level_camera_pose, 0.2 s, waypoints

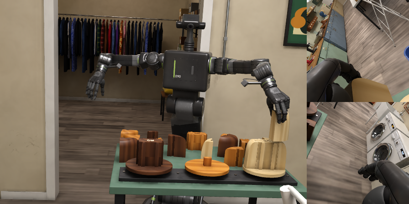R -297 362 1905, 0 100 0, -29 0 -96, 96, tips 15 -12 123, 21 106 124, 4 106 125, -13 107 122, -28 104 102. L 546 330 1400, 22 97 -7, -15 11 98, 40, tips 14 -16 124, 24 -72 125, 6 -71 125, -10 -43 56, -22 -42 51. Base. Camera 623, 1 20 98, 100 -5 0
R426590726500600500471500404096t500500500i500500500m500500500r500500500l500500500 L636583600522597493485511598040t500500500i500500500m500500500r500500500l500500500 B500500500

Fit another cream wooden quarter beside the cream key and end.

L637584599523597492486511598026t505456484i498523494m499521492
